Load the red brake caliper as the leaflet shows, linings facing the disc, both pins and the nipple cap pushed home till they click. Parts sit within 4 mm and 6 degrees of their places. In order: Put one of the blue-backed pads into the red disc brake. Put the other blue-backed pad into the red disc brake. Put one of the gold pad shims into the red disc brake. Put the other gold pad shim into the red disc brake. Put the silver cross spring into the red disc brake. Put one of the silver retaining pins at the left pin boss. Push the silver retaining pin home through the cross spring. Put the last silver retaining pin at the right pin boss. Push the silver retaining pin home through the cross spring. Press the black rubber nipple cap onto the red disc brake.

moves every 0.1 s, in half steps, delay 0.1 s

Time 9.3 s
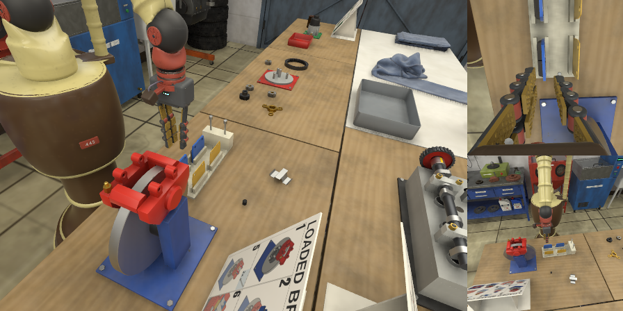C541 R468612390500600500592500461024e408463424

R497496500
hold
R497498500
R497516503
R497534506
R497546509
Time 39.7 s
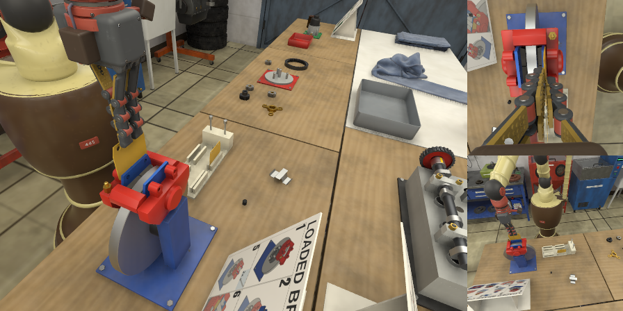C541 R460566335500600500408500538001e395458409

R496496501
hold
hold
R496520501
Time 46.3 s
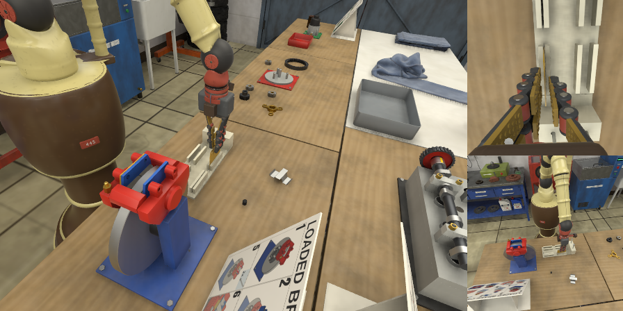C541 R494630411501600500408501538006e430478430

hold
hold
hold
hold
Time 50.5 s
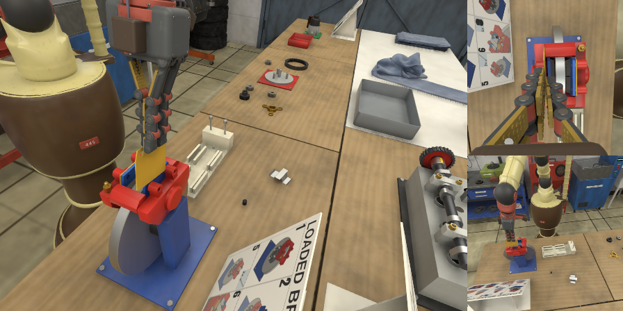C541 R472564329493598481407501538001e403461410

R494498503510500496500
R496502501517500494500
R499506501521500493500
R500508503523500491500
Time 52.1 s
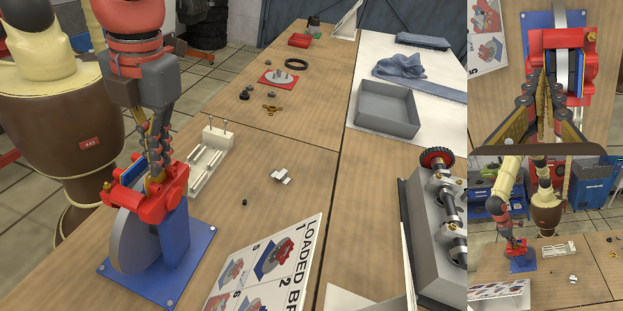C541 R472578329501600500408500538001e405467401

hold
hold
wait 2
R497496500500500500510
R497496500500500500507
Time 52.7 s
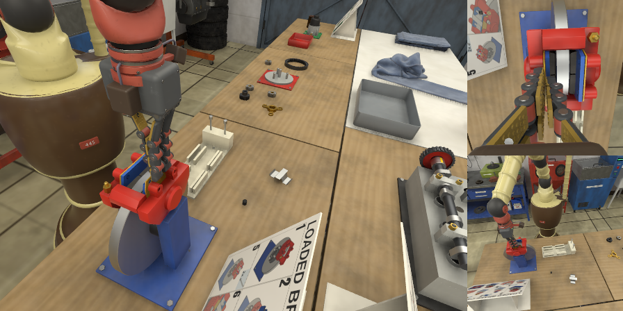C541 R472580330501600500408501538001e405467401

hold
hold
hold
hold
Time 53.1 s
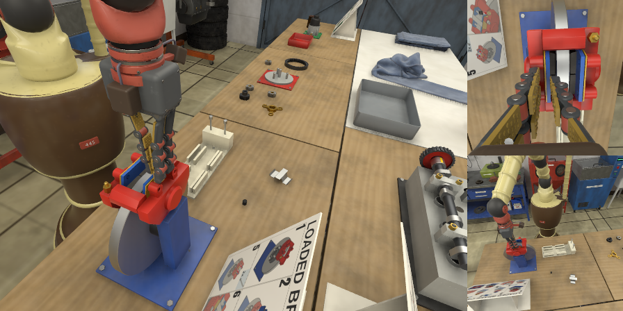C541 R472580330501600500408501538013e405467401

hold
hold
R499482504500500500540
R504468513500500500540
R520464537499496499540
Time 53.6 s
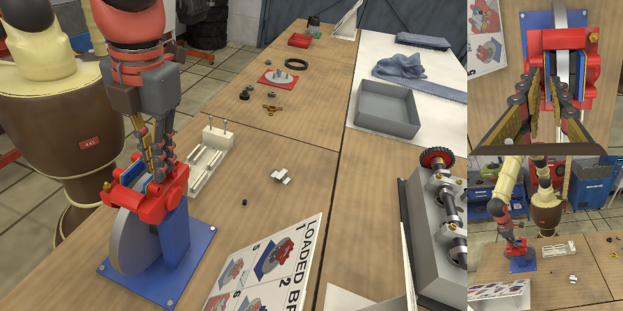C541 R472579330500600500408500538013e405467401

R537478565500490500540
R553496586500478500540
R563510593500468500540
R566520593501460499540
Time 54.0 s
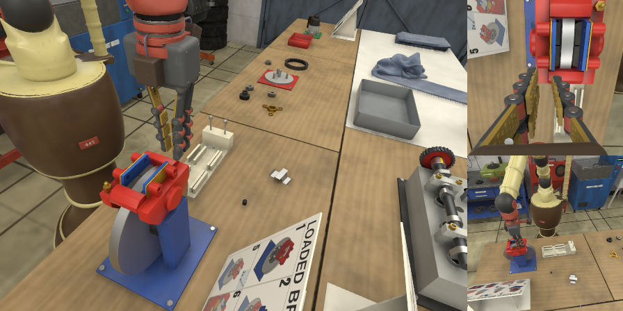C541 R480575341501600500405501531021e407464407

R564526591501456499540
R564534589501454499532
R566540587500452500500
R567544583501452501500
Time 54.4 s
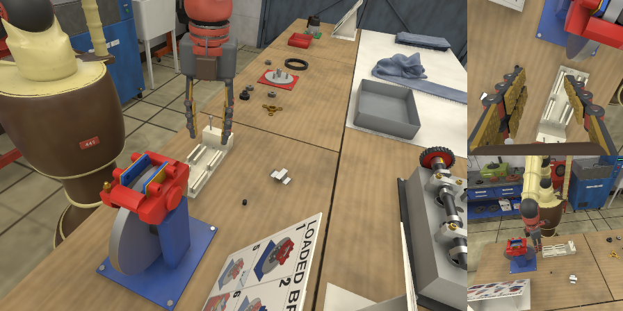C541 R496582362501600500400501496060e417467415

R567548580501452499500
R569552573501454499500
R567558572501454499500
R570562566501452499500
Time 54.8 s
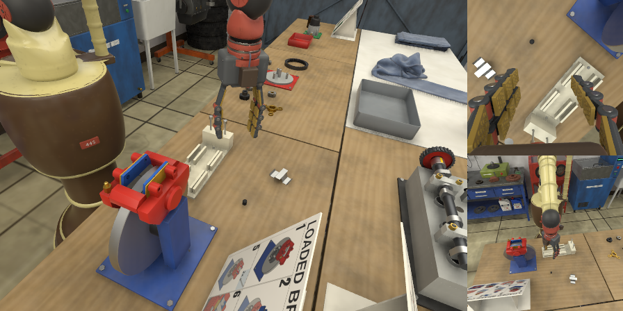C541 R509591377499600500406499467070e425472419

R571566562500452497500
R570570555500454497500
R568574550500454497500
R568578542500458497500
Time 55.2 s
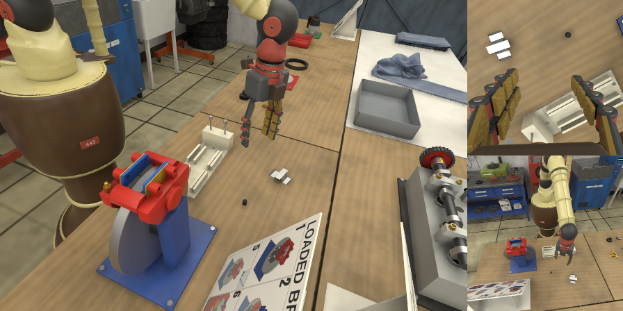C541 R524606390499600500422499437070e438484422

R568584536500466497500
R568588528501478499500
R564588521500488497500
R552574512
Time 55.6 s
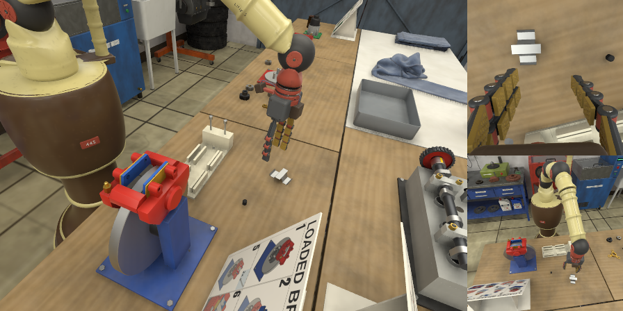C541 R539624398498600500440499420070e451502425

R537556505
R518526498
hold
R497494497
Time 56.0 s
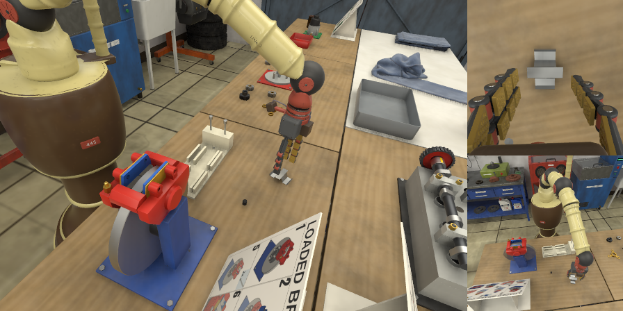C541 R548637400499600500442499418070e458516425

R497494500501500499500
hold
hold
hold
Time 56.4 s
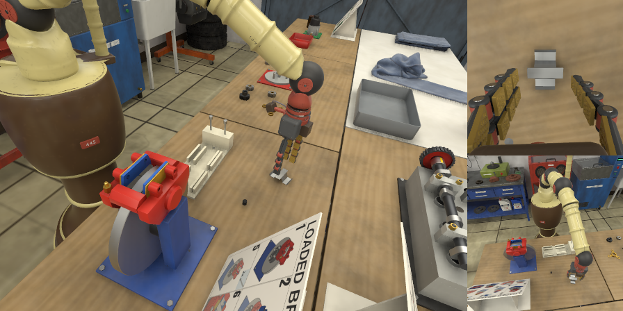C541 R548636400500600500442500419070e458517425

hold
R496494499
R496492499
hold
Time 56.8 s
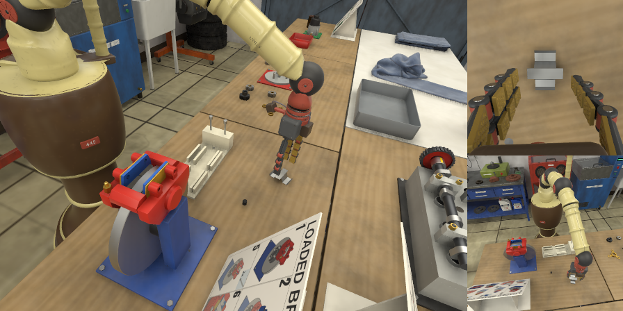C541 R548636399500600500442500419070e458516425

hold
hold
R497510500500504500500
R497522500500506500500
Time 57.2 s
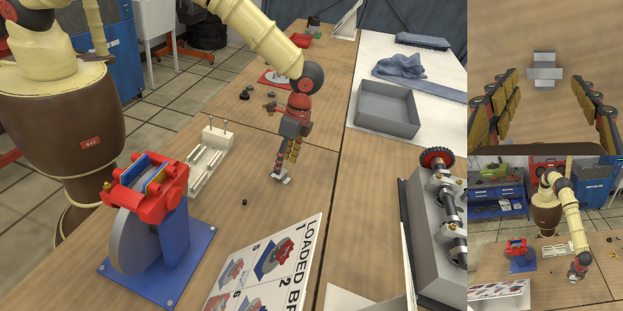C541 R548636399500600500442500419070e458516425

R497528500500506500500
R499522499
R497518500
R496514501
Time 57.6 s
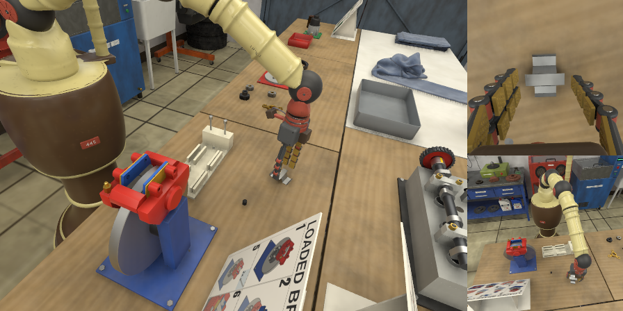C541 R548642399499600500439500421070e459520424

hold
hold
hold
R496496499
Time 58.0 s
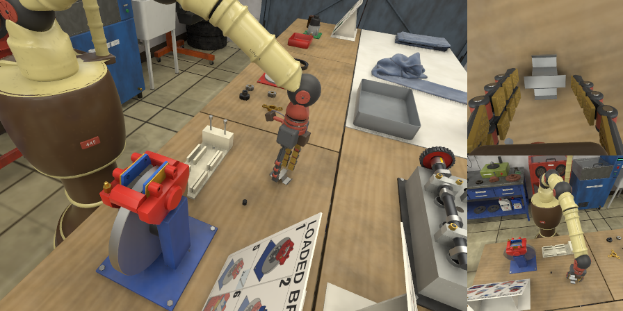C541 R548644399500600500439500421070e459522424

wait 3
R497496500
hold
hold
R496496501499502499460
R496496501499502499460
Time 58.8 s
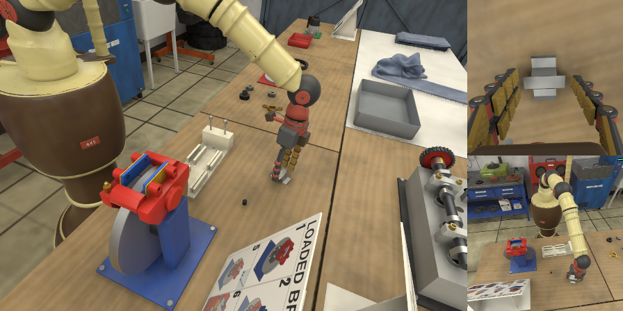C541 R548644399500600500439500421070e459522424

R497496500500500500460
hold
R497496500
R496496501500500500460
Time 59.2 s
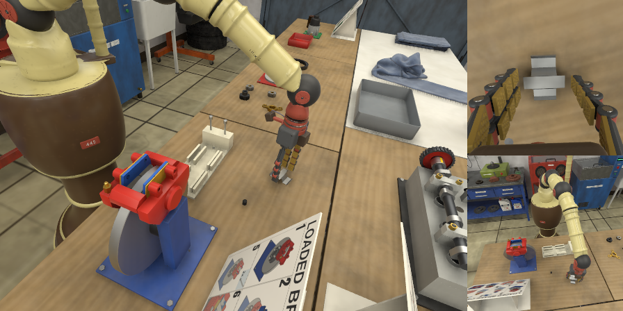C541 R548644399500600500439500421067e459522424

R496496501500500500460
R497496500500500500490
R497496500500500500490
R497496500500500500490
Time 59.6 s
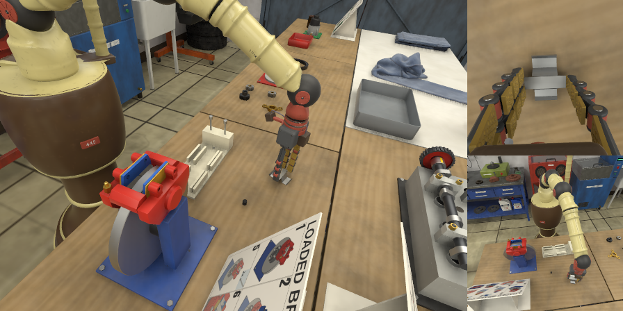C541 R548644399500600500439500421055e459522424

hold
hold
hold
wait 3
R494466500
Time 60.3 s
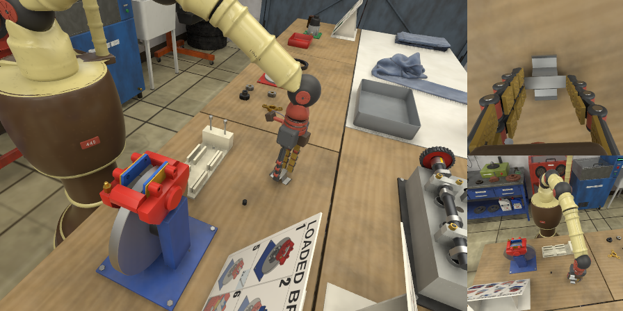C541 R548644399499600500439500421055e459522424

R493436499501502499500
R487402490500508497500
R474394483500516500500
R464388473500524500500
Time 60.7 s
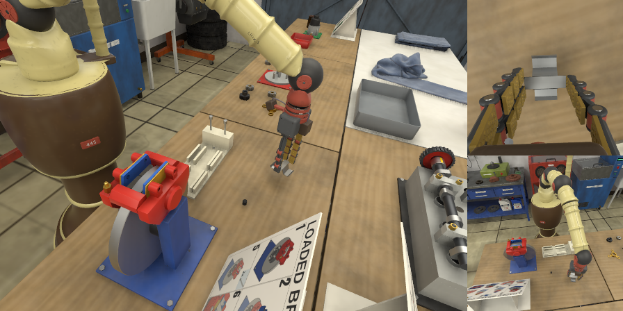C541 R547631398501600500436500423055e457513424

R457394466500532503500
R450400459500538503500
R444406457500540503500
R439410451501540501500
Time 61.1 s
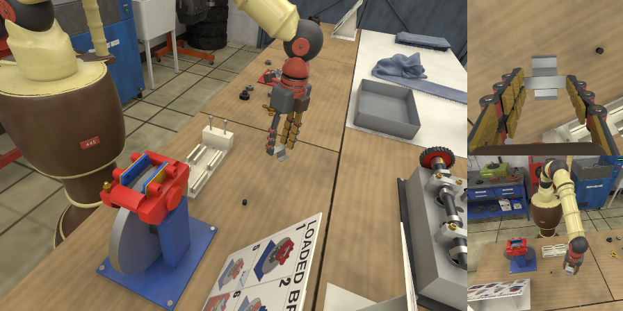C541 R538611391500600500420500440055e448497423

R435414450501540501500
R430420445501542501500
R429426441499542501500
R426432438499540501500
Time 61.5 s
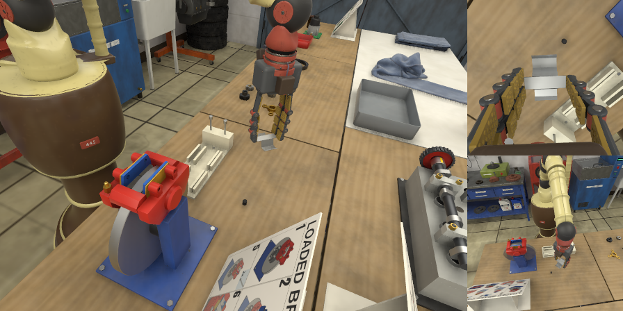C541 R525594380501600500406501466055e437483419

R423434438500540503500
R422438437501542501500
R420442436501542501500
R417448433499540501500
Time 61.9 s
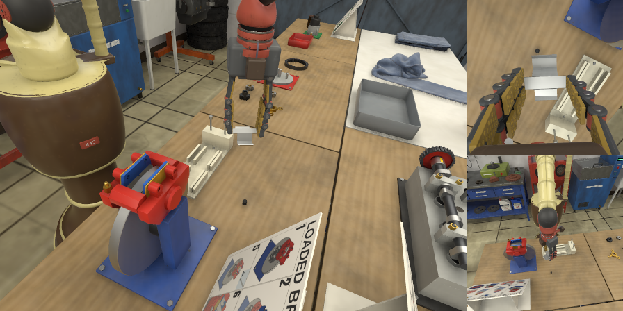C541 R510582368501600501400501495055e425473416

R416452434499540501500
R415458433499538501500
R413464431501536501500
R412472430501532501500
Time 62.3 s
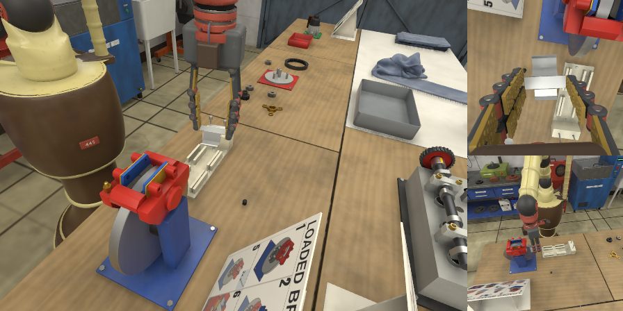C541 R493573354501600500403501523055e413466413

R413480429499524501500
R413490429499514501500
R415502433499508501500
R429510444
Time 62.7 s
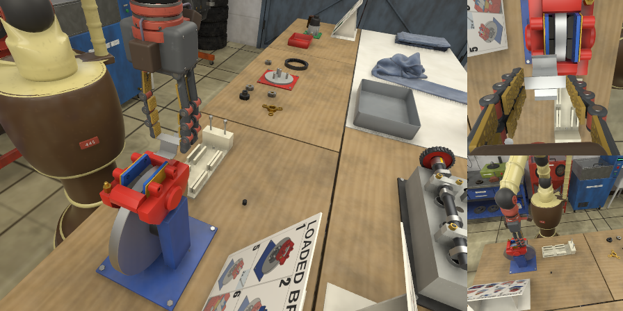C541 R475570339501600501407500537055e404462408

R447514459
R470510479
hold
hold
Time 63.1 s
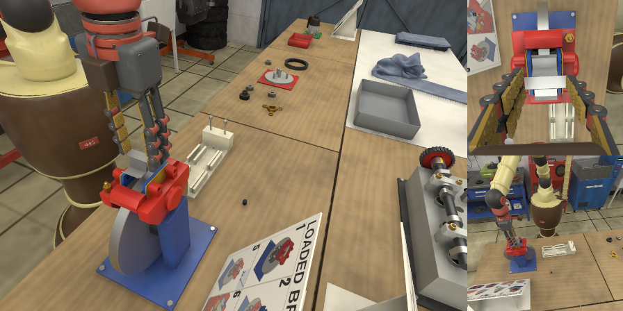C541 R466573332500600500408500538055e400463405

hold
hold
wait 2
R499498501
hold
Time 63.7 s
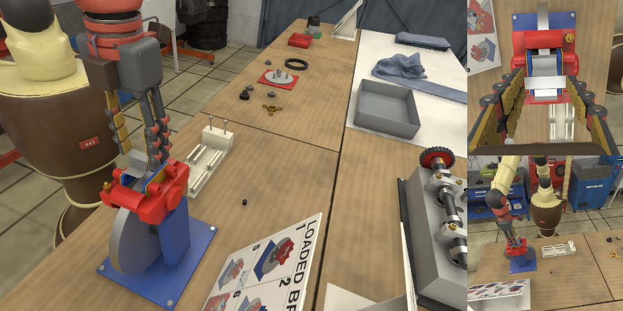C541 R466573332500600500408500538055e400463405

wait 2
R497506500
R497516500
R496522499501500499500
R497518500
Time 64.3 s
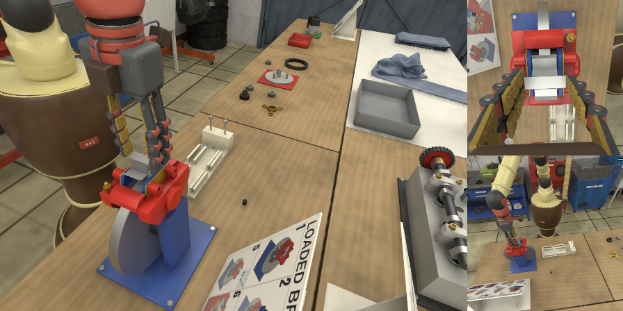C541 R466576332500600500408500538055e401464404

R496514501
R496510501
hold
hold
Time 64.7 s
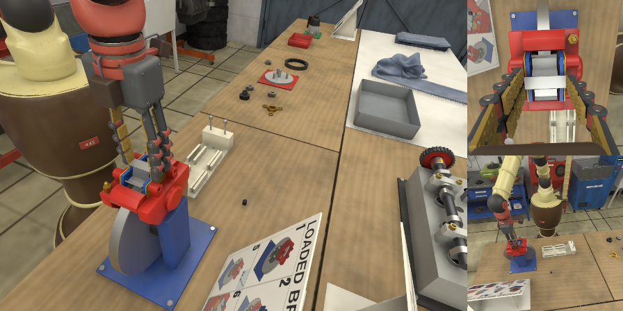C541 R466579332501600501408500538055e401464403

hold
R497498500500500500510
R497498500500500500509
hold
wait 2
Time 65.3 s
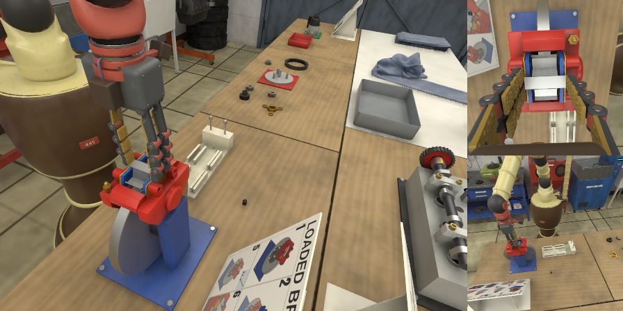C541 R466579332500600501408500538060e401465403

hold
hold
hold
R497478500
R497460500
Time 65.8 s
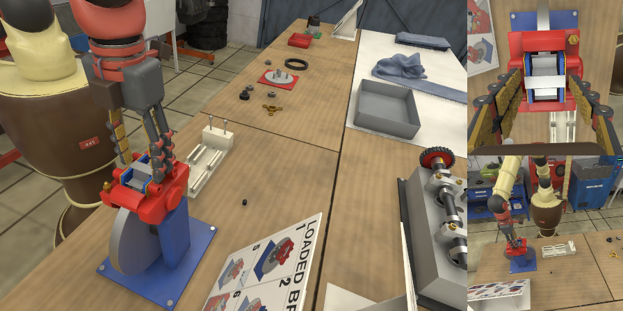C541 R466579332500600501408500538064e401465403

R497452500
R497460503
R497474503
hold
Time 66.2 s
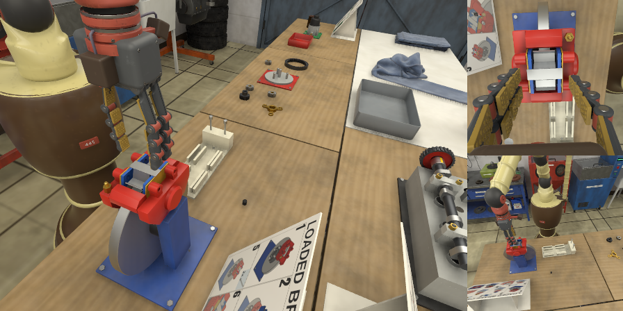C541 R466571332501600500408501538064e400462405

R497498500
hold
B499499500
B495493500
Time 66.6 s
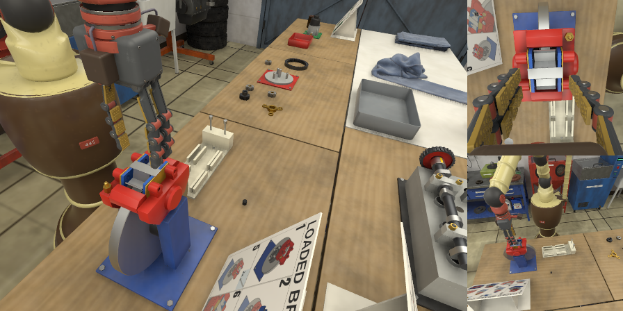C541 R466571332500600501408500538064e400462405

B488482500
B481470500
B477464499
B478465499
